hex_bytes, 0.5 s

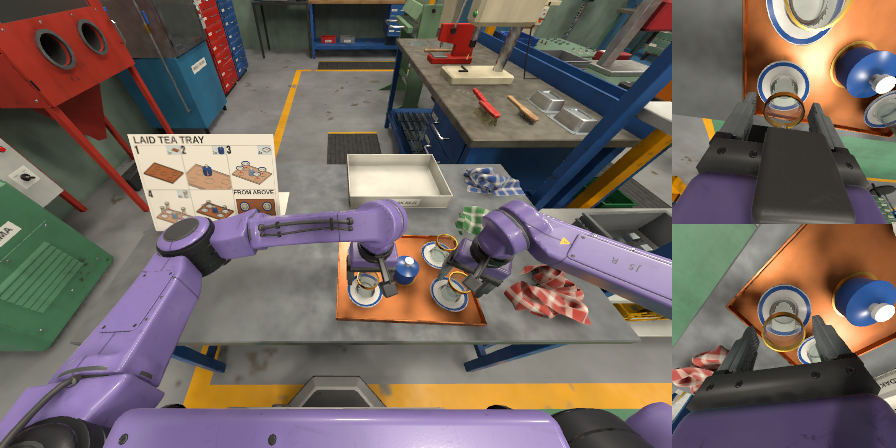R 300 504 241, 0 100 0, -85 0 52, 75. L 77 504 251, 1 100 0, 100 -1 -1, 75. Base. Head 0 50. Camera 1393, 0 77 64, 100 0 0

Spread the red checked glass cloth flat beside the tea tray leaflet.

72966F55F80080080032883462951080080080032A800800800800800
